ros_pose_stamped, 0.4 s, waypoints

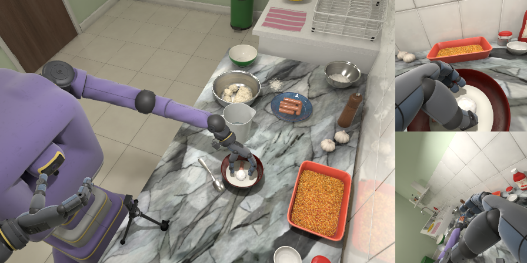R 450 -87 468, -29 95 -7, 95 28 -13, 83, tips 17 -11 104, 26 92 107, 7 92 107. L 732 314 63, 16 -49 -86, -95 -31 -1, 50, tips 17 -7 106, 26 -73 107, 7 -73 107. Camera 882 -226 1004, -32 54 -78, 91 41 -8
right_pose: {position: {x: 0.4503, y: -0.0870, z: 0.4681}, orientation: {x: -0.475, y: -0.557, z: -0.368, w: 0.573}}
right_gripper: {position: 0.0826}
right_thumb: {thumb_x: 0.0167, thumb_y: -0.0108, thumb_z: 0.1042}
right_index: {index_x: 0.0263, index_y: 0.0917, index_z: 0.1066}
right_middle: {middle_x: 0.0072, middle_y: 0.0917, middle_z: 0.1066}
left_pose: {position: {x: 0.7323, y: 0.3137, z: 0.0631}, orientation: {x: 0.778, y: -0.569, z: 0.217, w: 0.153}}
left_gripper: {position: 0.0501}
left_thumb: {thumb_x: 0.0170, thumb_y: -0.0072, thumb_z: 0.1057}
left_index: {index_x: 0.0263, index_y: -0.0729, index_z: 0.1070}
left_middle: {middle_x: 0.0072, middle_y: -0.0729, middle_z: 0.1070}

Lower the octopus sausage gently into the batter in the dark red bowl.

right_pose: {position: {x: 0.4503, y: -0.0872, z: 0.4681}, orientation: {x: -0.475, y: -0.557, z: -0.369, w: 0.573}}
left_pose: {position: {x: 0.7110, y: 0.3333, z: 0.1317}, orientation: {x: 0.770, y: -0.561, z: 0.247, w: 0.178}}
left_gripper: {position: 0.0502}
left_thumb: {thumb_x: 0.0172, thumb_y: -0.0075, thumb_z: 0.1057}
left_index: {index_x: 0.0263, index_y: -0.0728, index_z: 0.1070}
left_middle: {middle_x: 0.0072, middle_y: -0.0728, middle_z: 0.1070}
